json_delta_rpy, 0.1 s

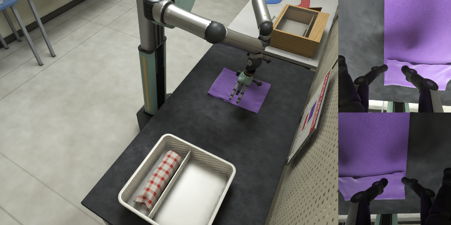R 572 -105 92, -16 -1 -99, 4 -100 0, 30, tips 0 -25 145, 23 102 130, 0 23 146, -23 102 129. L 561 111 91, -14 0 -99, 4 -100 0, 30, tips 0 25 145, 23 -102 129, 0 -23 146, -23 -102 129. Base. Camera 756 -1247 1147, -33 56 -76, 86 51 0

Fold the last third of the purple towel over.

{"right": {"position": {"x": 21.4, "y": 0.0, "z": -4.0}, "rotation": {"roll": 0.1, "pitch": -4.0, "yaw": 0.0}}, "left": {"position": {"x": 21.5, "y": 1.5, "z": -3.5}, "rotation": {"roll": 0.2, "pitch": -3.6, "yaw": 0.0}}}
